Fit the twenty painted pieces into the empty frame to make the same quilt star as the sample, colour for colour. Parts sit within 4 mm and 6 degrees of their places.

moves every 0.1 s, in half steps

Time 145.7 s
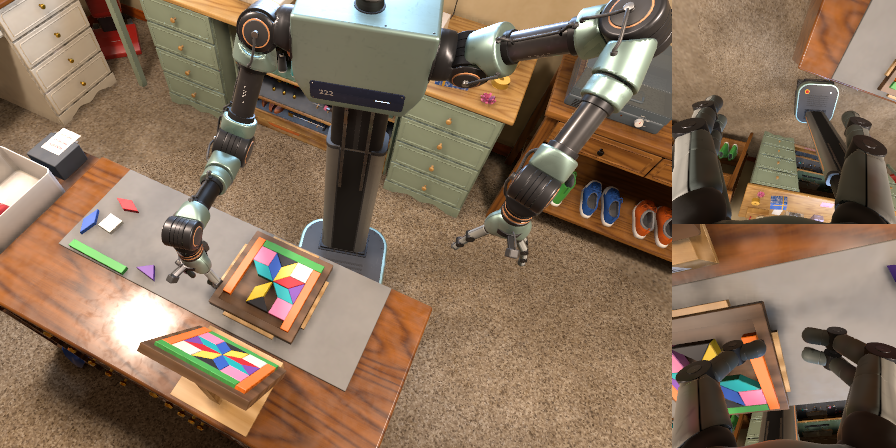C557 R428772382500600500416500554035t500473629i512525631m488526631e446725459 L601713375500600500402500519126t500575645i512426647m488426647e638604425

hold
hold
hold
hold
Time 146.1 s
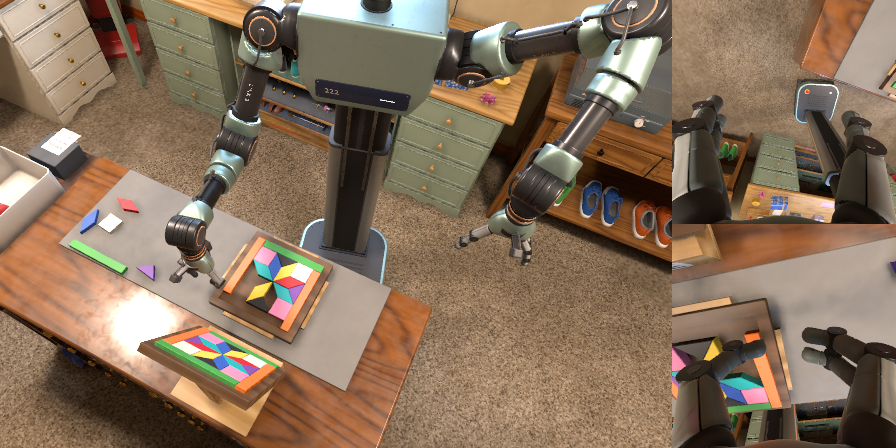C557 R428773381500600500416500554035t500473629i512525631m488526631e446725459 L601713374500600500402500519126t500575645i512426647m488426647e636602424

hold
hold
R488494516500490500500t500497500i500503500m500503500
R457498527500476500500t500494500i500506500m500506500
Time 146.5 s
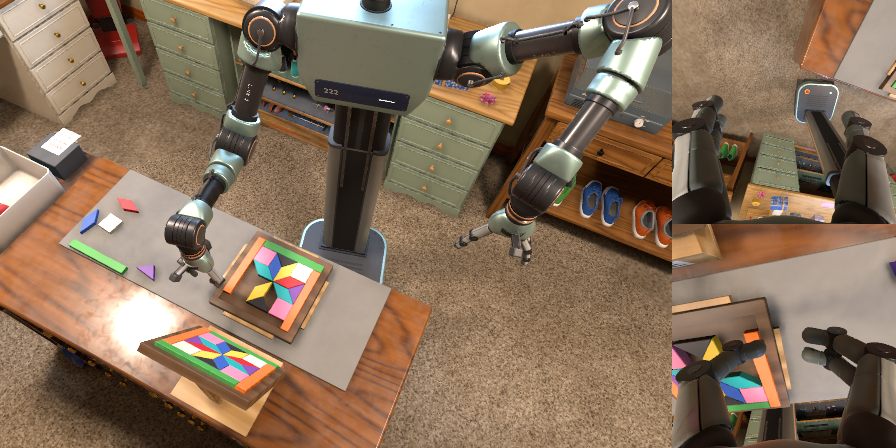C557 R428772382500600500416500554035t500473629i512525631m488526631e445725460 L602713375500600500402500519126t500575645i512426647m488426647e637603425

R423502544500460500500t500494500
R400502558500450500500
R395500567499446497500
R398496569498444499500
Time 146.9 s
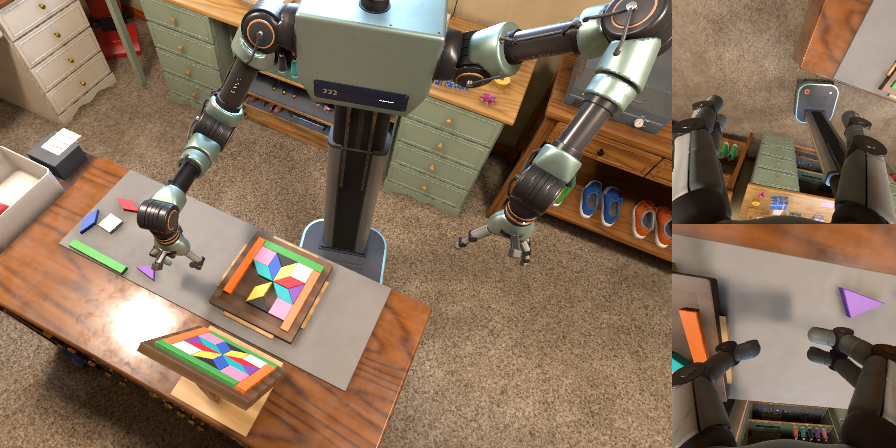C557 R408773394500600500402500519047t500467629i512531631m488531631e429720471 L601713374500600500402500519126t500575645i512426647m488426647e636603425

R399496567500442500500
R400496565500444500500
R398498566500442500500
R399498564500444500500
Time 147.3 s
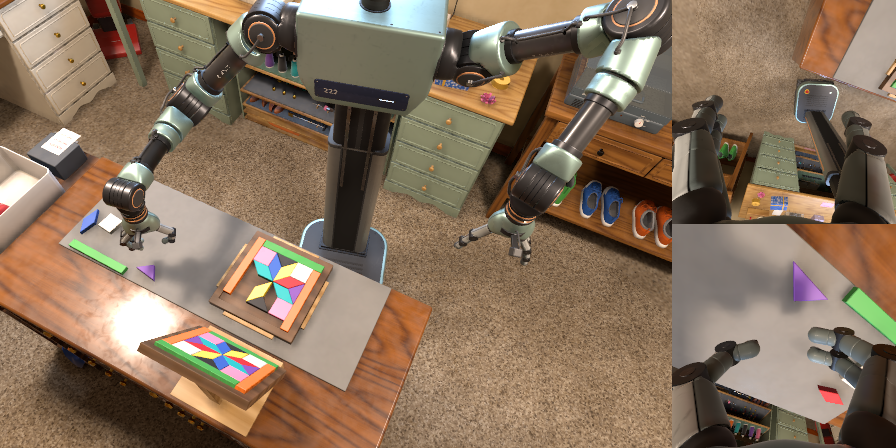C557 R386773408500600500403500477047t500467629i512531631m488532631e413709483 L602713375500600500402500519126t500575645i512426647m488426647e636603425

R395498567500442500500
R397500568500442500500
R398504566500444500500
R400510565499444502500
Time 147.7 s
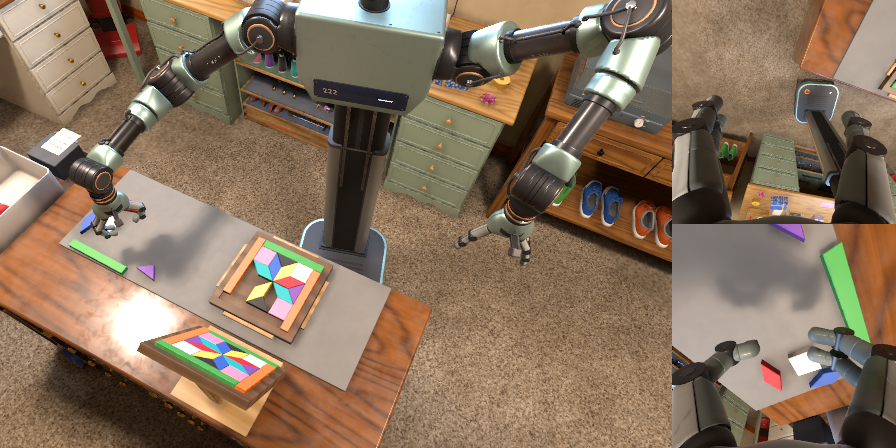C557 R366773420500600501418501442047t500467629i512531631m488532631e404699488 L601713374500600500402500519126t500575645i512426647m488426647e636603425

R413532557499450502500
R425550548500458500500
R455546531500472500500
R481528516501484503500
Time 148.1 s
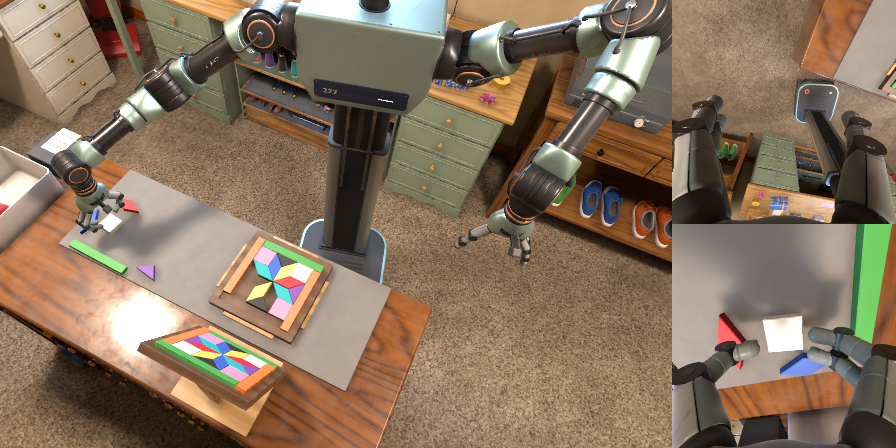C557 R347782432501600500443500418047t500467629i512531631m488532631e404699481 L601713374500600500402500519126t500575645i512426647m488426647e636603424

R496514507501492503500
hold
R503498502
hold
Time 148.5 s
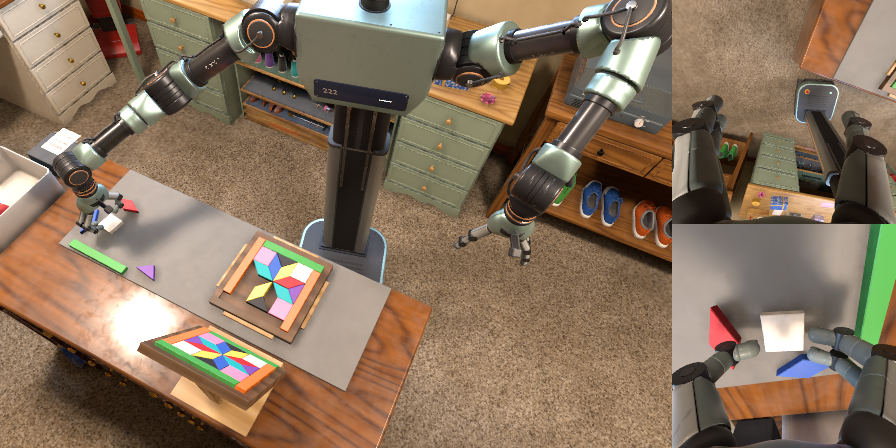C557 R346784433500600500446500416047t500467629i512531631m488532631e405699480 L601713374500600500402500519126t500575645i512426647m488426647e636603425

hold
hold
hold
R504496500
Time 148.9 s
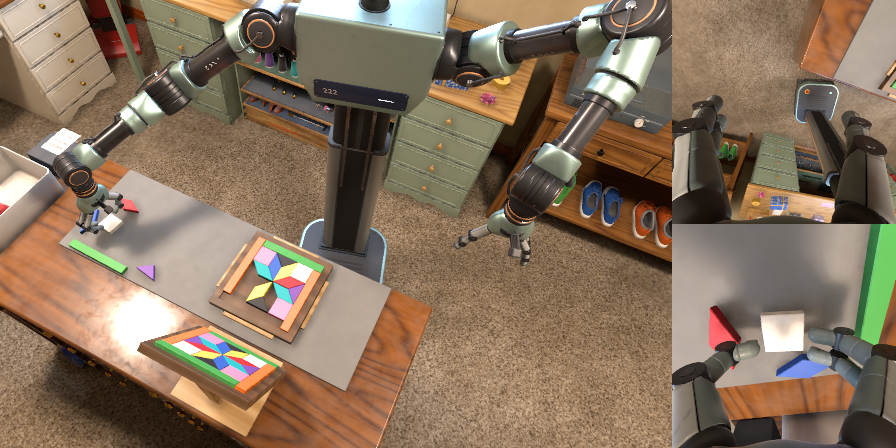C557 R346784433500600500446500416047t500467629i512531631m488532631e405699480 L601713374500600500402500519126t500575645i512426647m488426647e636603424

hold
hold
hold
hold
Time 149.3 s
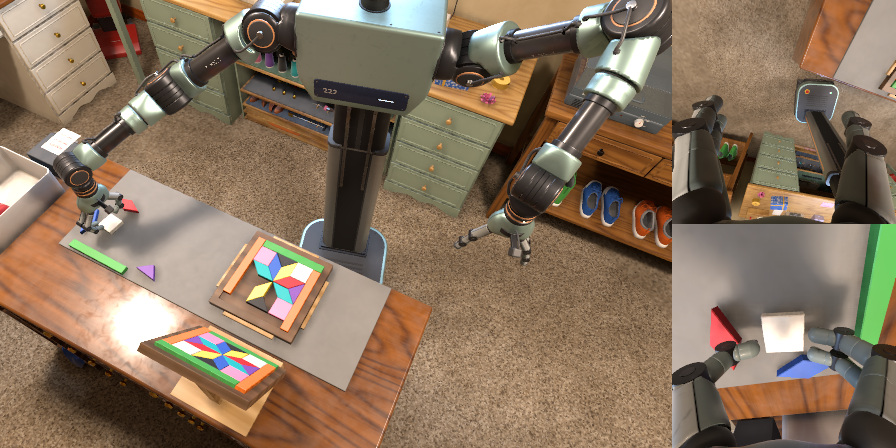C557 R346784433500600500446500416047t500467629i512531631m488532631e405699480 L601713374500600500402500519126t500575645i512426647m488426647e636603425

R501508503
R501518503
R502518501
R502512501
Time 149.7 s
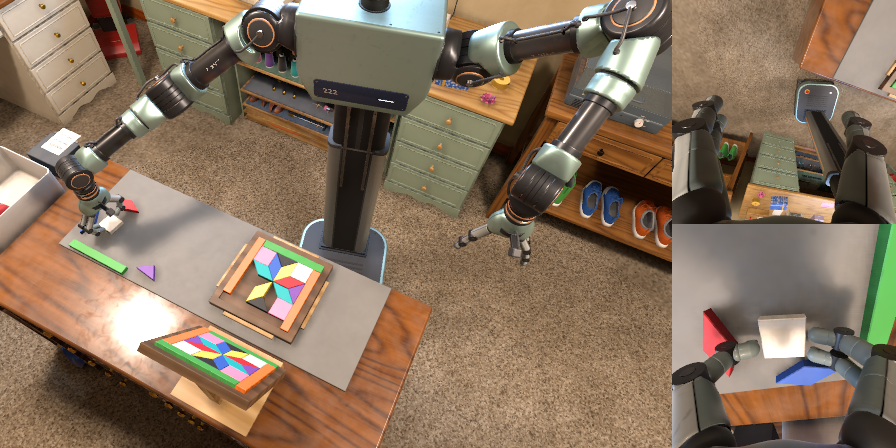C557 R346787433500600500446500416047t500467629i512531631m488532631e406700478 L601713374500600500402500519126t500575645i512426647m488426647e636603424

R503510502
R502506501
hold
hold
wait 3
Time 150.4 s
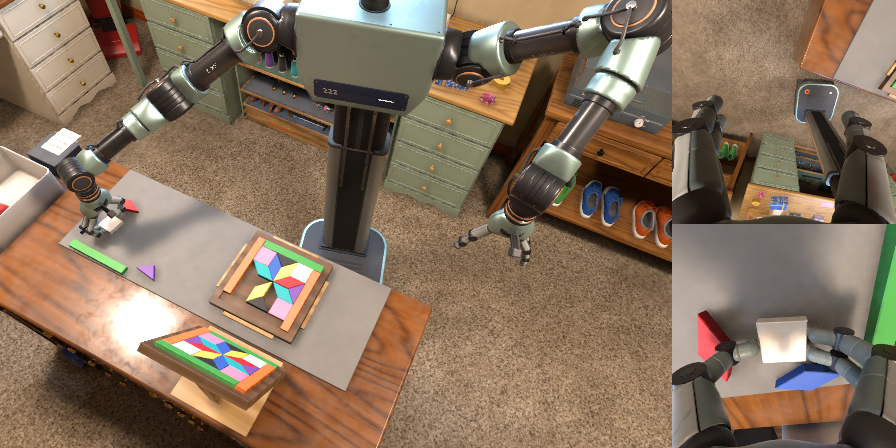C557 R346789433500600500446500416047t500467629i512531631m488532631e406701476 L601713374500600500402500519126t500575645i512426647m488426647e636603425

R502496504
hold
R502498504
hold
hold
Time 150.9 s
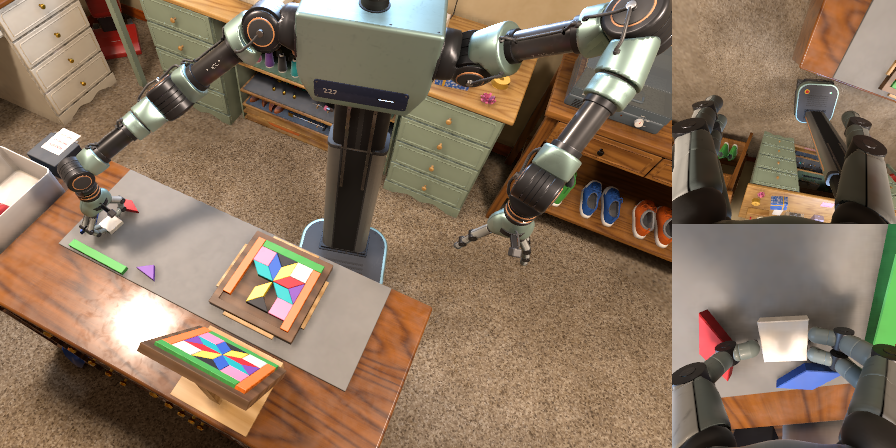C557 R346789433500600500446500416047t500467629i512531631m488532631e406701476 L601713374500600500402500519126t500575645i512426647m488426647e636603425

Rt500504500i500497499m500497499
Ri500496499m500496499
Ri500495500m500495500
Rt500506500i500495500m500495500
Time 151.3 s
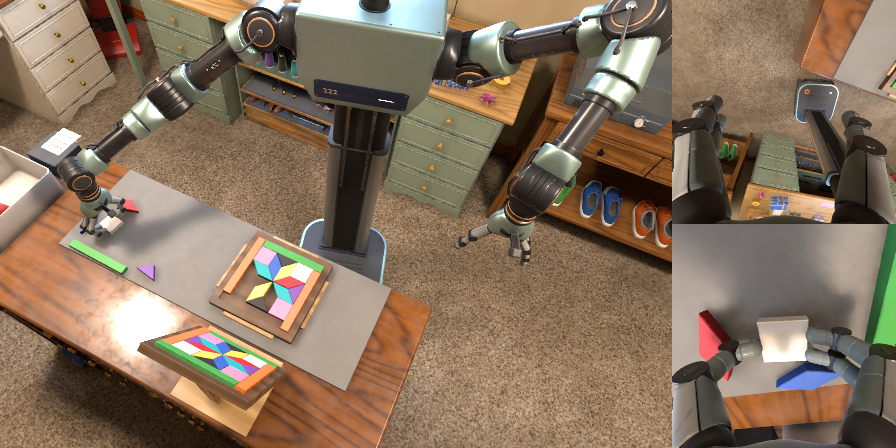C557 R346789433500600500446500416042t500469630i512529631m488529631e406701476 L601713374500600500402500519126t500575645i512426647m488426647e636603425

Rt500502500i500499500m500499500
Rt500504499i500498499m500499499
R502498501t500504498
R502490501m500498499
R502480501
R501470503
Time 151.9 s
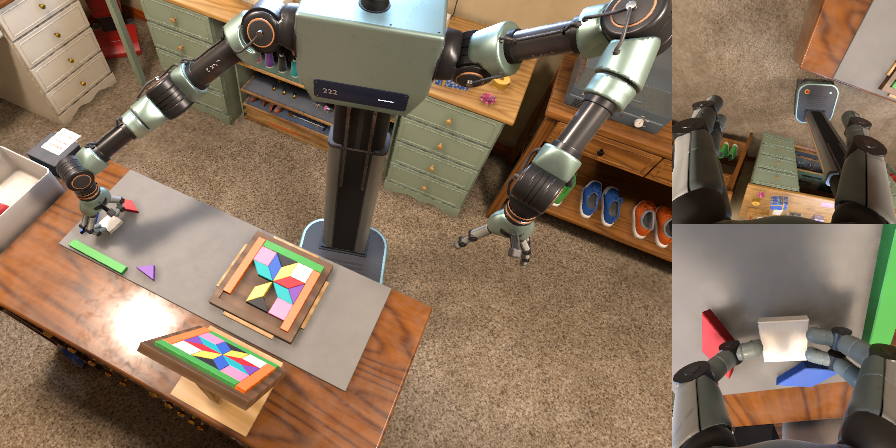C557 R346787433500600500446500416042t500470630i512529631m488529631e406700478 L601713374500600500402500519126t500575645i512426647m488426647e636603424

R506462501
R521456492
R546460479
R580472463500498500500
